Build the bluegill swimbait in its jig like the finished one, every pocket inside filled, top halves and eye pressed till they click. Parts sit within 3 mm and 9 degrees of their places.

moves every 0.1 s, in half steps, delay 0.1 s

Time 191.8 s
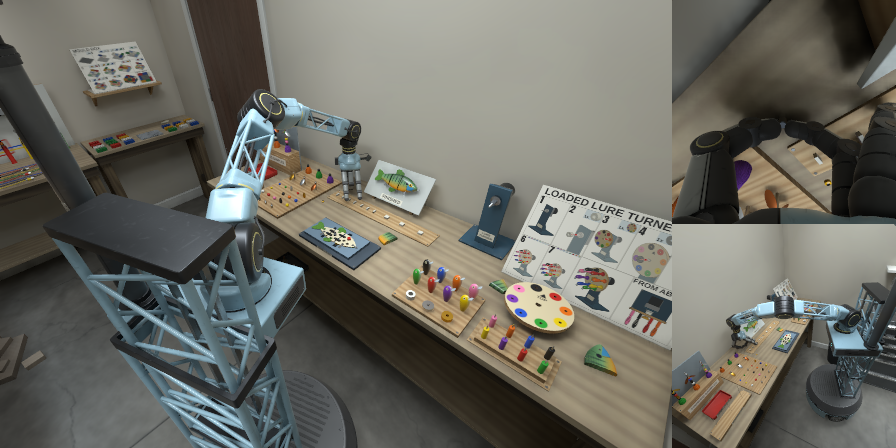C537 R512692582500600500511500401003t500484658i530619662m500511660r470622659e443580501

hold
Rt500502499i500501499r500496503
hold
hold
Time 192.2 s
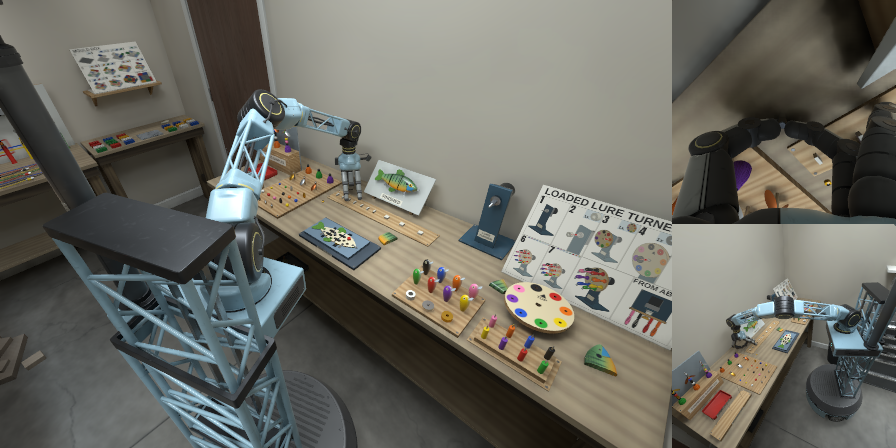C537 R512692582500600500511500401004t500484658i530617664m500511660r470620661e443580501

R500484488
R500470475500498500500r500496503
R497462445
R494468419500496500500
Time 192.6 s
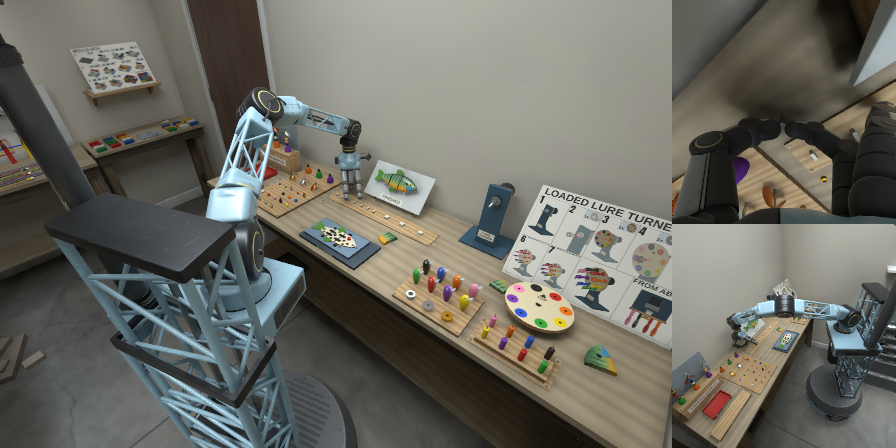C537 R512688579500600500512500401004t500484658i530616664m500511660r470617663e440573499

R493472392500494500500
R492474379500492500500e464416456
R493478371498490501500
R491482372497490499500
